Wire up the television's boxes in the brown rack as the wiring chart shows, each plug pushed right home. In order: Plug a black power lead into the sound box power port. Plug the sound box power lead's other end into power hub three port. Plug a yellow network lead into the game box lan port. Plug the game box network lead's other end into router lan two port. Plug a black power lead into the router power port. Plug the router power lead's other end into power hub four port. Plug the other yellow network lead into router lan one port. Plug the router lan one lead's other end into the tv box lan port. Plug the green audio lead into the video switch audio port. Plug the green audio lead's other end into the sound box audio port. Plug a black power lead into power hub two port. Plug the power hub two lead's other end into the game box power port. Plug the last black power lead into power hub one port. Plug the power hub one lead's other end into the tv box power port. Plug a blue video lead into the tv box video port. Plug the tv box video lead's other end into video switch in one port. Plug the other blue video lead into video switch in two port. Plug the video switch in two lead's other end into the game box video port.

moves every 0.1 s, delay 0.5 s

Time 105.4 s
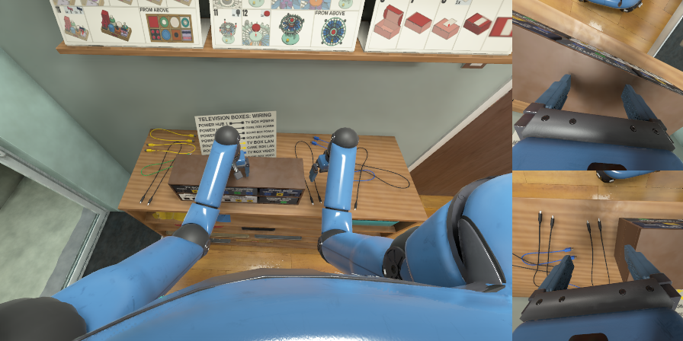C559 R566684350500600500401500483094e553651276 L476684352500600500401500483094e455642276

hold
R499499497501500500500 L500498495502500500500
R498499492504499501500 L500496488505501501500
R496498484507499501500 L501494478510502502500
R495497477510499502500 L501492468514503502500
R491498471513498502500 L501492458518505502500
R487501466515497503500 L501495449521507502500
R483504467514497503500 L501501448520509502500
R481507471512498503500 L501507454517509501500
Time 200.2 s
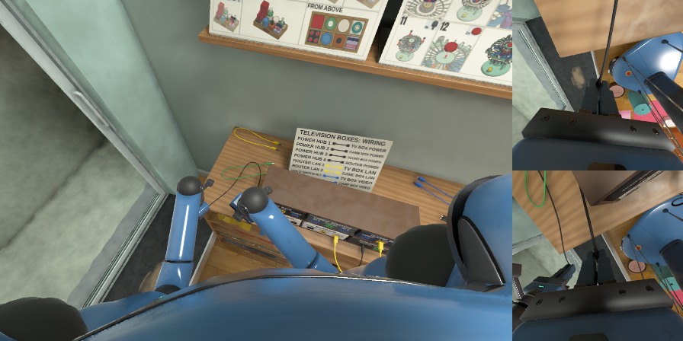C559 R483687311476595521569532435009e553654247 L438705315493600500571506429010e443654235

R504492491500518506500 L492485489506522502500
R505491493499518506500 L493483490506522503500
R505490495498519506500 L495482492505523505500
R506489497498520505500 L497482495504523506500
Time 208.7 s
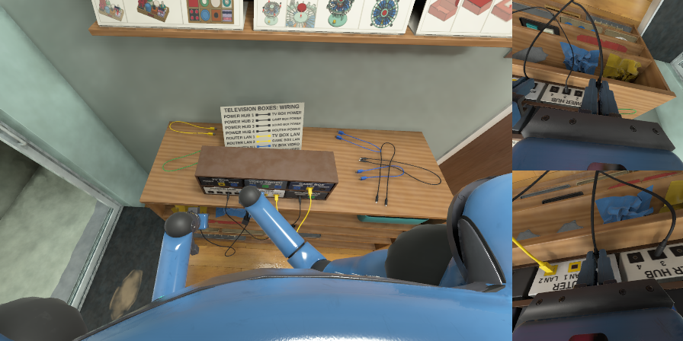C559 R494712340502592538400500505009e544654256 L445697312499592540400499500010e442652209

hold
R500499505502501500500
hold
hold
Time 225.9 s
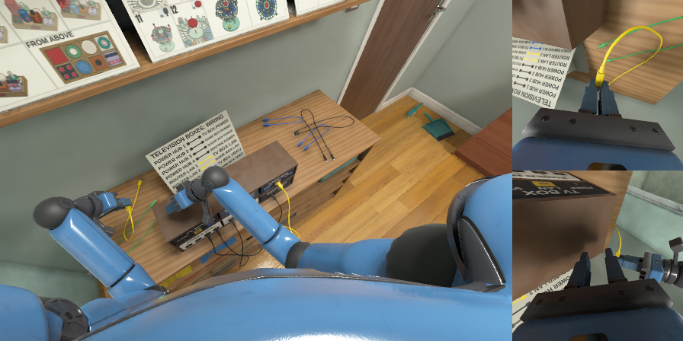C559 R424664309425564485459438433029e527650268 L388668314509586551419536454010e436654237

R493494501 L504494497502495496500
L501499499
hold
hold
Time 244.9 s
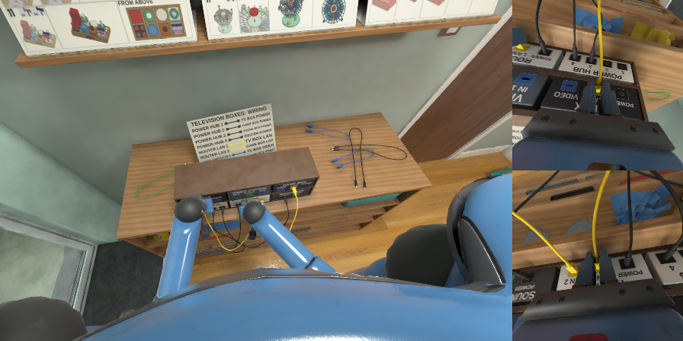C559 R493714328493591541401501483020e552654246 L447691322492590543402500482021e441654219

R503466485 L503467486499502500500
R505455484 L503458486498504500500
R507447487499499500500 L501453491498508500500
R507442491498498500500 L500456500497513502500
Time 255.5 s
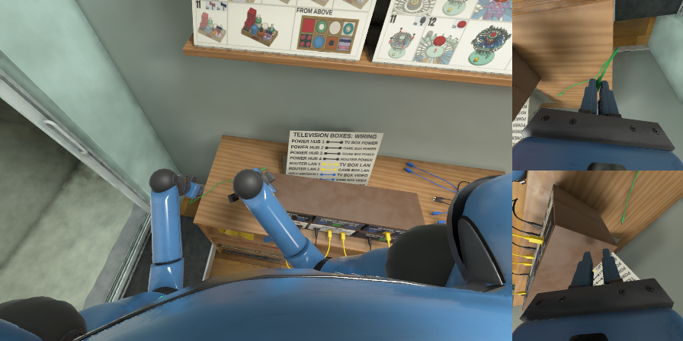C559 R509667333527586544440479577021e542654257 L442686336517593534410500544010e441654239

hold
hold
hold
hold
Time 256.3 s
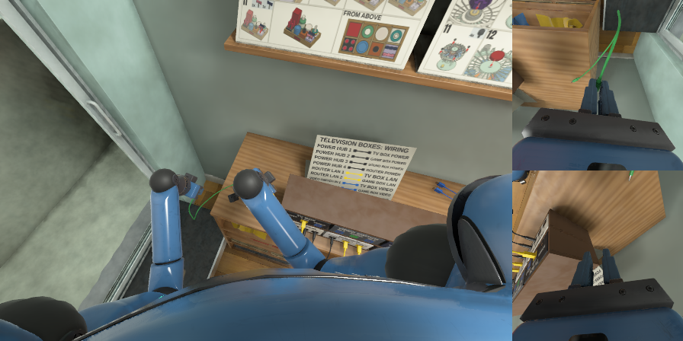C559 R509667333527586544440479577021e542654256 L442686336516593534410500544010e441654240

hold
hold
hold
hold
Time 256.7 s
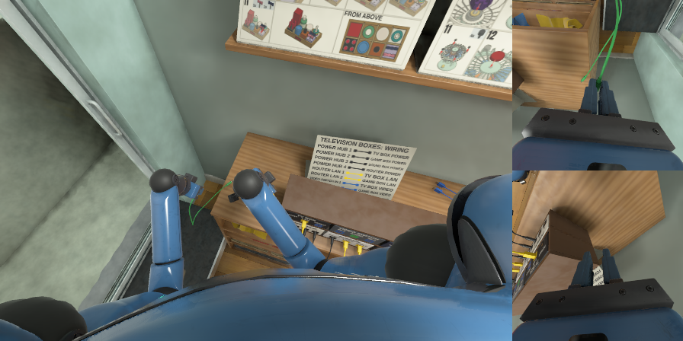C559 R509667333527586544440479577021e543654257 L442686336517593534410500544010e442654240

hold
hold
hold
hold
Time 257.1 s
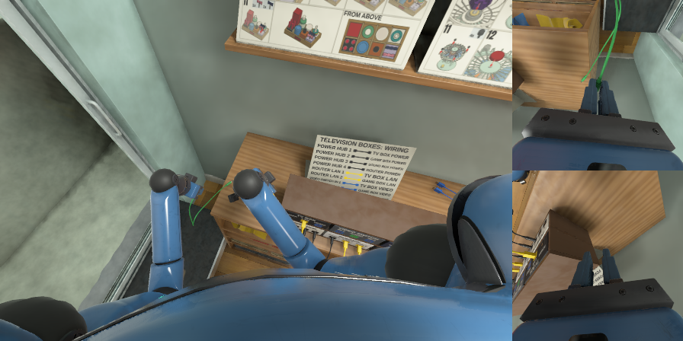C559 R509667333527586544440479577021e543654257 L442686336517593534410500544010e442654241

hold
hold
hold
hold
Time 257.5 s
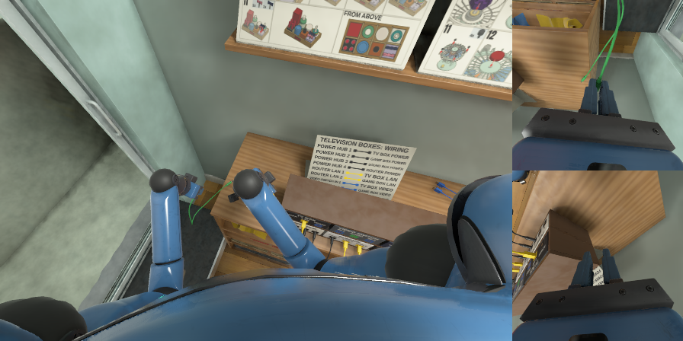C559 R509667333527586544440479577021e542654257 L442686336517593534410500544010e442654240

R492504506499500500500 L498501505499498498500
R483509513498499500500 L496503510498495496500
R475514520498498500500 L494504515498492493500
R468518526497498500500 L492505519497490491500
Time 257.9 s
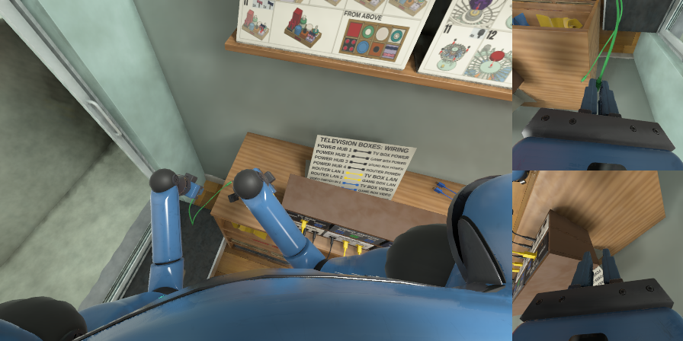C559 R509667333527586544440479577021e543654257 L442686336517593534410500544010e442654240

R462521529497498500500 L490505521497489490500
R459525530497498501500 L488505520497488489500
R459529529497498501500 L486505517497489488500
R460532527497498502500 L485504514497490488500
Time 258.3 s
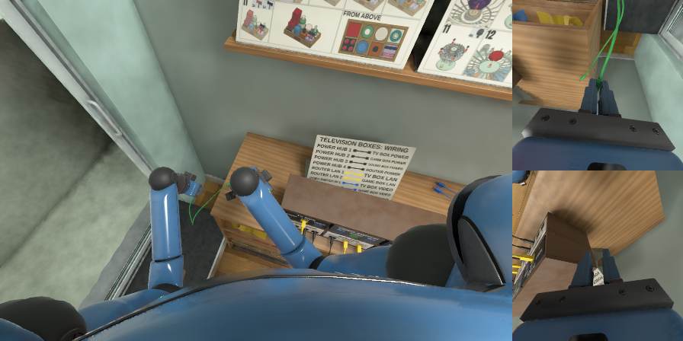C559 R504669337527586543440480577021e538653262 L441687340519593533408505540010e441653245

R463535523498498502500 L485504511498491489500
R467536518498498502500 L486504508498492490500
R474533513498499503500 L489503506499493491500
R481529509 L491501504500495494500
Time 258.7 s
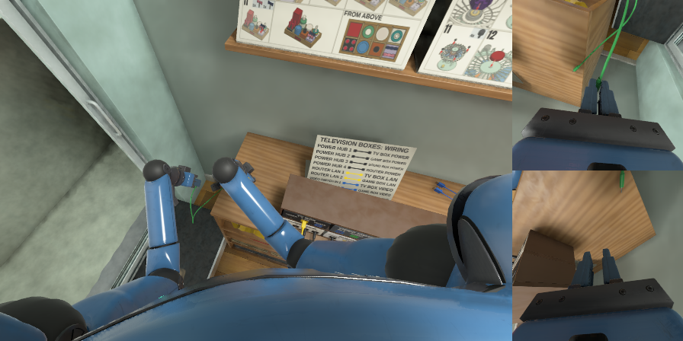C559 R488680349526588539438484577021e525648273 L436689348528590532405522523010e437651253

R489525505499499502500 L495500502500497497500
R494520502
R498511501 L500500500500500499500
hold
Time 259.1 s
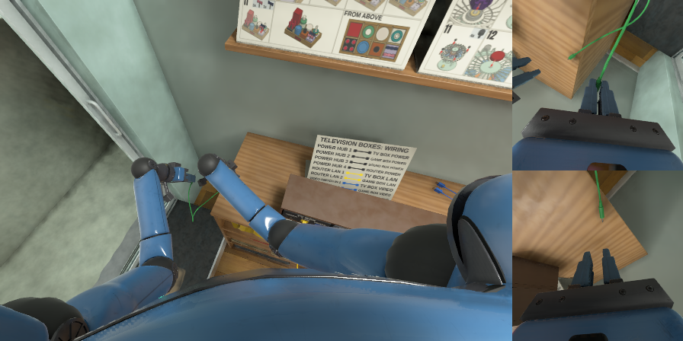C559 R473695359524590536436487576021e515641283 L430692353539586534408538510010e433650258

hold
hold
hold
hold
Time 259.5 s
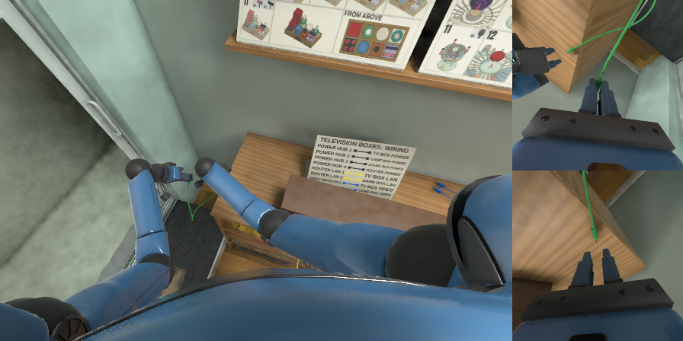C559 R468705361522591535436487576021e512638286 L428692354541584535409542506010e432650259

R501500499
hold
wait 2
R496512498500503500500
R492523497500506500500
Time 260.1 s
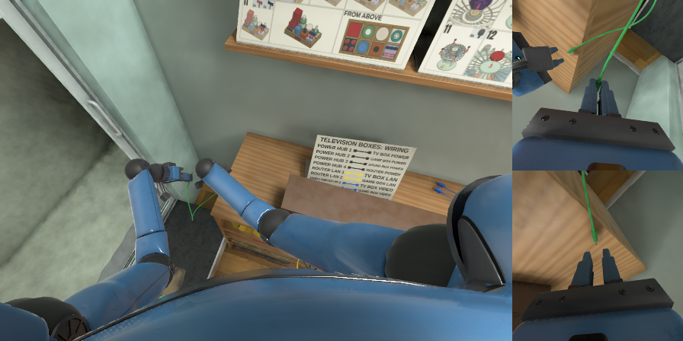C559 R468706361522591535436486576021e512639285 L428692354542584535410543506010e432650259

R493524499
R496519501 L499499500
R499514501
R499508501
hold
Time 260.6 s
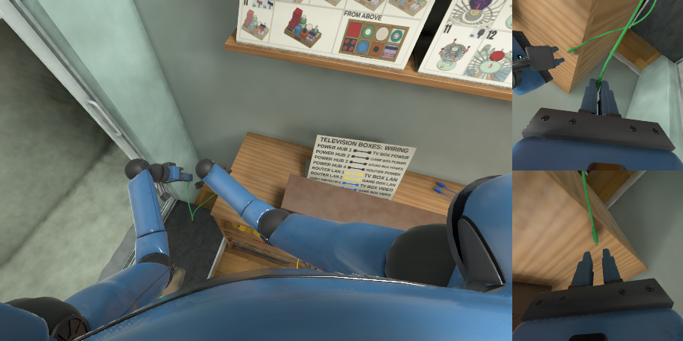C559 R467709360523591534439486578021e509636288 L428692354542584535410543506010e432650259

R500500500
R500500500500500500479
R500500500
hold
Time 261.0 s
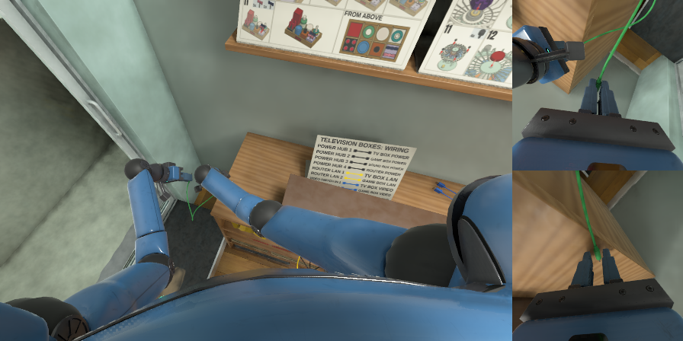C559 R466717360524591534440486579021e506632291 L428692354542584535410543506010e432649259

hold
hold
hold
hold
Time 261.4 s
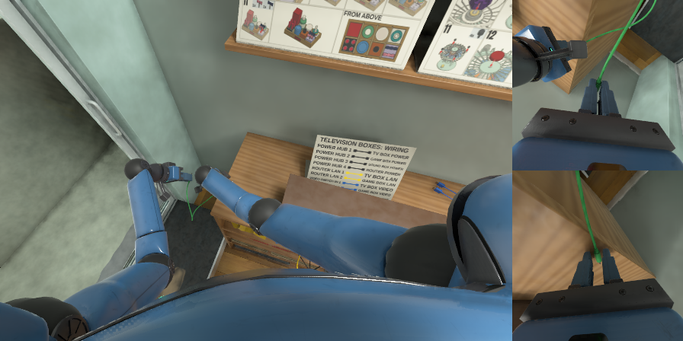C559 R466718361524591534440486579021e505632291 L428692354542584535410543506010e432649259

hold
hold
R500494499500498500500 L502497497500500501500
R501488498501496500500 L503494494500499502500
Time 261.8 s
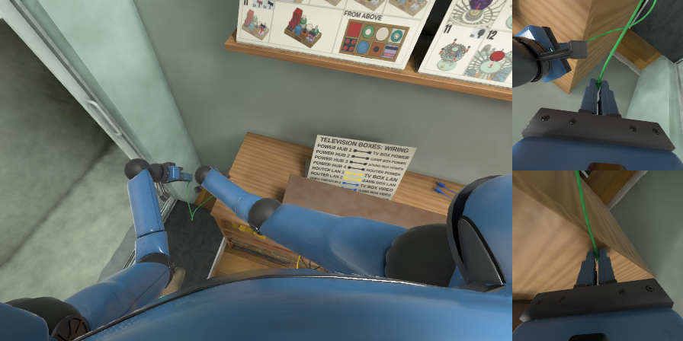C559 R466718361524591534440486579010e505632291 L428692354542584535410543506010e432649259

R503482495501494499500 L505490490500498503500
R505476492501492499500 L507487487501498504500
R510471488500490499500 L511486484501498506500
R517469484499488499500 L515486481500497507500
R526468482499486499500 L521486479499497507500
R533469480498483498500 L525487476498497508500
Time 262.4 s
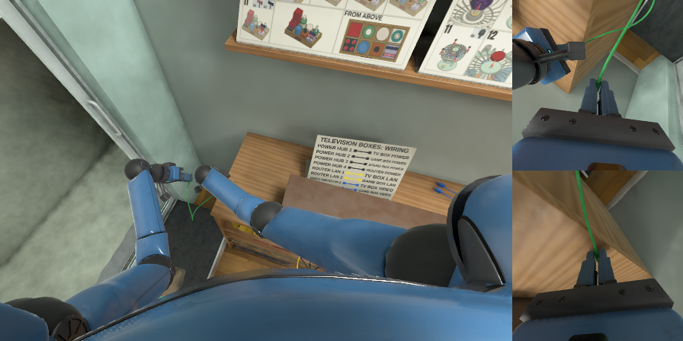C559 R466714360522591535437486576010e510637286 L429690352540585535409541505010e434651256

R539469478498480498500 L529488473498497509500
R543469476499478497500 L531488470498497510500
R546469474500477497500 L531486468499496510500
R546469473500476496500 L529485467501495510500
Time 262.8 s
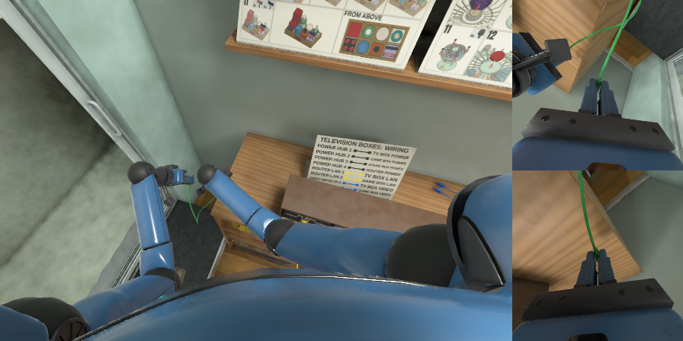C559 R471701354517591538425486565010e522646276 L434684344530588537405532501010e439653247

R545469472501475495500 L525483467503494510500
R542469472503475495500 L521482468504494509500
R535472474503478495500 L515483472504495506500
R528475477503482495500 L510484477504496505500
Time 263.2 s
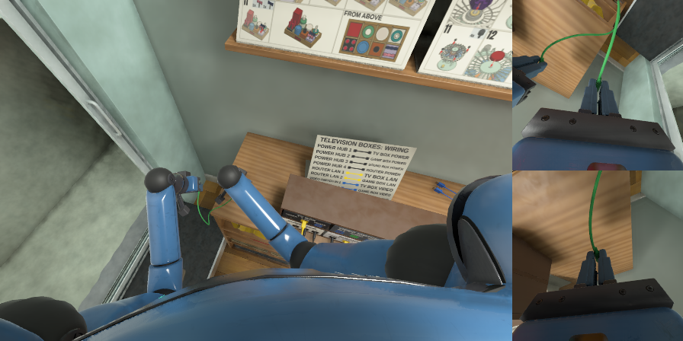C559 R488688344507591540408490539010e539653261 L447678332515592536402518496010e443654235

R521480481503486496500 L507487482504497504500
R515485487503490497500 L504490488503498502500
R508492493 L502495494
hold
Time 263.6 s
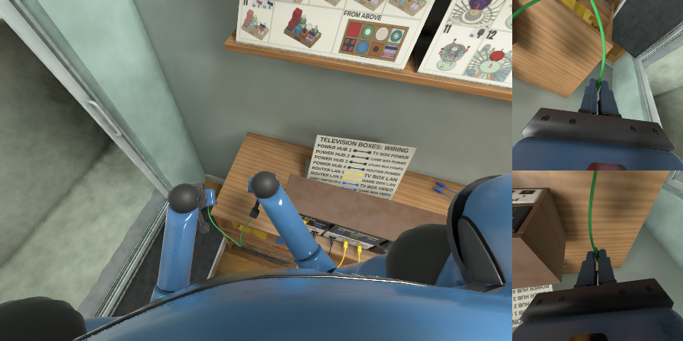C559 R507674332496590544400495502010e552654246 L457671318498591542401504487010e441654224

R500500500500500500500
R500500501
hold
hold
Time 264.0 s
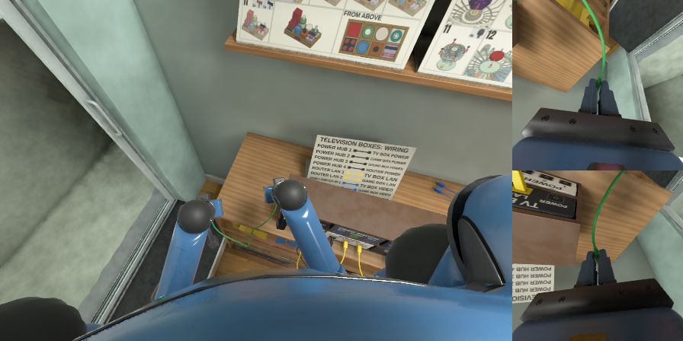C559 R515666325492588547401500483010e556653238 L460665311492588546401500483010e438654220

hold
B500499500
B498496497
B496490492
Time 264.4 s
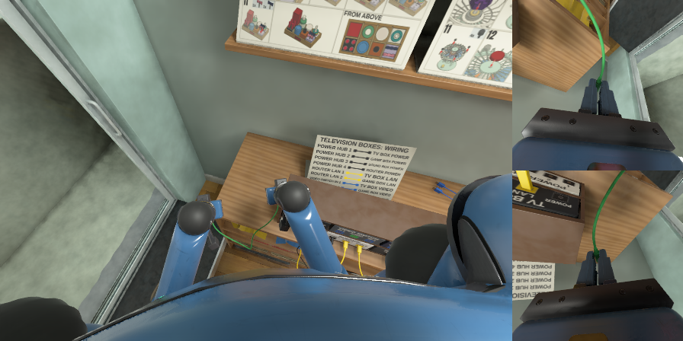C559 R516666325492588547401500483010e557653238 L460666311492588546401500483010e438654220

L501499499 B494484487
B491479483
B489474479
B487469475
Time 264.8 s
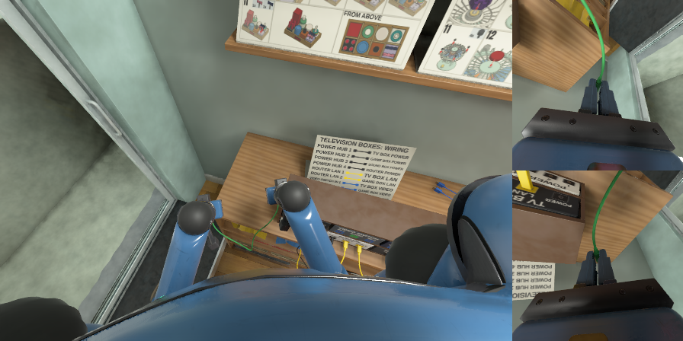C559 R516666325492588547401500483010e557653238 L460666311492588546401500483010e439654220

B485465472
B483463469
B482460466
B481457464
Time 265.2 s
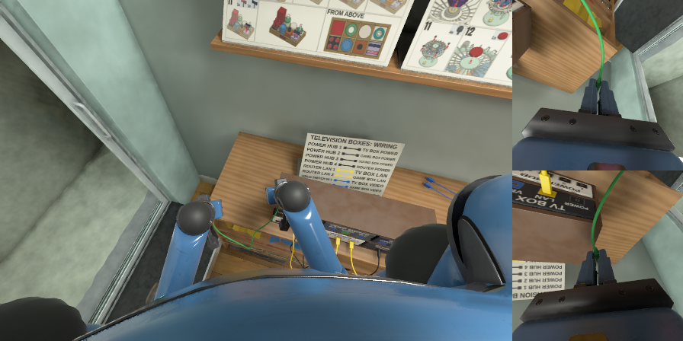C559 R516666324492588547401500483010e559653237 L460666311493589546401500483010e440653220

B481455463
B480454462
B480454462
B480454463
